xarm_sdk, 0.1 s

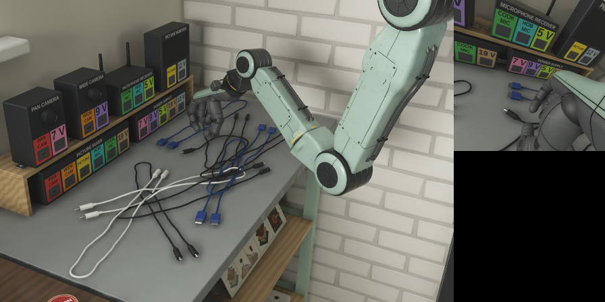R 599 -181 57, 9 17 -98, 90 -44 0, 11, tips 22 35 129, 23 77 130, 8 52 89, -14 48 80. Base. Camera -47 1004 707, 39 -80 -46, -90 -45 2
arm.set_servo_cartesian([599.3, -181.4, 56.7, 179.8, -11.1, 64.2])
arm.set_gripper_position(78)
arm.move_thumb(22.1, 35.3, 128.7)
arm.move_index(23.4, 77.3, 130.3)
arm.move_middle(8.1, 52.5, 89.3)
arm.move_ring(-13.6, 48.2, 79.6)
base.move(0.0, 0.0, 0.0)

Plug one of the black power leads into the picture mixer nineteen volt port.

arm.set_servo_cartesian([597.2, -180.5, 57.1, 179.6, -20.0, 49.8])
arm.move_thumb(22.6, 34.7, 128.8)
arm.move_index(23.4, 77.1, 130.3)
arm.move_middle(8.1, 52.9, 88.6)
arm.move_ring(-13.6, 48.4, 79.3)
